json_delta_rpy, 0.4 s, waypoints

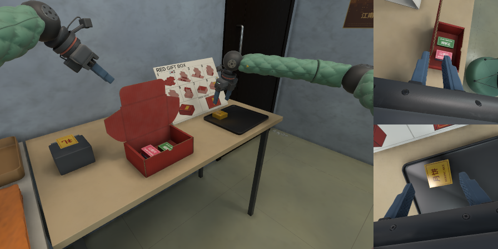R 866 -433 104, 25 1 -97, -1 -100 -1, 78. L 849 128 322, 1 -64 -77, -100 -2 0, 23. Base. Camera 197 341 485, 69 -56 -46, -64 -77 -2

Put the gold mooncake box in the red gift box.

{"right": {"position": {"x": 3.1, "y": -5.5, "z": -0.2}, "rotation": {"roll": -0.2, "pitch": -0.2, "yaw": -0.1}}, "left": {"position": {"x": -0.3, "y": 0.8, "z": 0.2}}}
